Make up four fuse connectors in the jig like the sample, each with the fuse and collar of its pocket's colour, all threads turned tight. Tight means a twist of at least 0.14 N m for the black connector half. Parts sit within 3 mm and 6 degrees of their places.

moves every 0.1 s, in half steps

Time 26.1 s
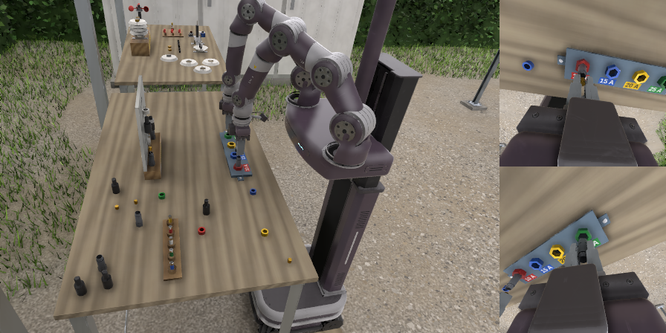C536 R495685579500600500519500598018e511560572 L508680520501600500480500598010e536563498

hold
R500504500 L499506497
R496510502500498500500 L498514496
R497516501 L499518497
R500518500 L502518497
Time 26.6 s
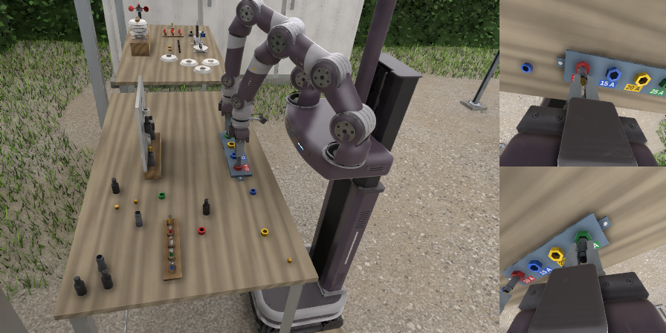C536 R494687579501600500518500598018e510562573 L507683520501600500480500598010e535565499

R504520498 L504512498
R505520499
R506514497500500500500
hold
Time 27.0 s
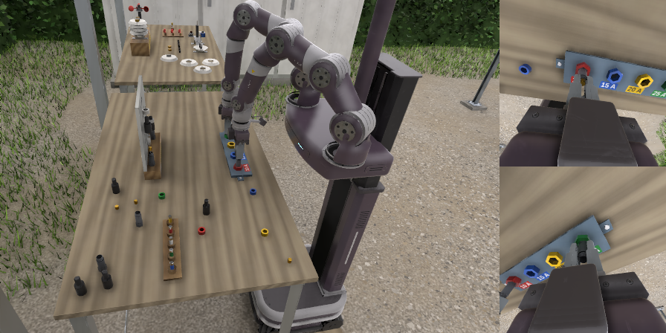C536 R494691579499600500518500598018e508565574 L507684520500600500480500598010e534566499

hold
R505498496500500500517 L503500499500500500516
R505496496500500500529 L502498497
R503486499500492500500 L498486492501500503500
